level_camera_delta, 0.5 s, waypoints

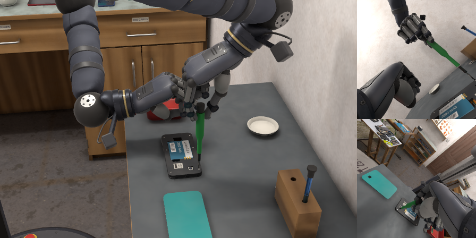R 41 468 717, -7 100 5, -97 -5 -25, 1, tips 14 38 124, 15 62 125, 7 45 62, -10 43 56, -21 40 52. L 38 528 832, 85 49 20, -51 86 5, 0, tips 21 -44 81, 17 -48 124, 6 -44 74, -10 -40 66, -23 -38 60. Base. Camera 1489, 0 56 83, 100 1 0

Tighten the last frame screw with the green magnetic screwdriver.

R501503499500500500499t503518493i503480493m500500501r499499500l501500500 L500500500t500500500i500500501m500500501r500500500l500500500 B500500500
